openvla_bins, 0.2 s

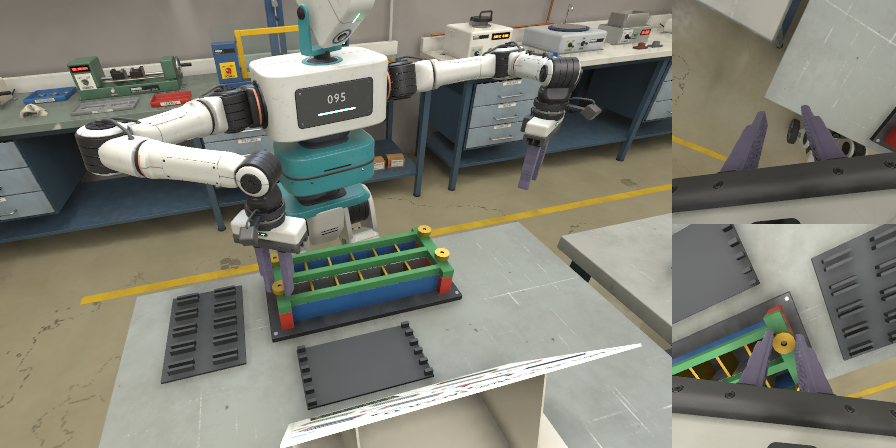R -115 127 755, 4 81 59, -95 -15 27, 30. L 489 -114 943, 4 81 59, -65 47 -60, 50. Base. Camera 1464, -4 -81 -59

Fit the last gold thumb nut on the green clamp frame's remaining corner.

127 127 128 128 129 129 0 128 128 128 128 128 128 100 128 128 128
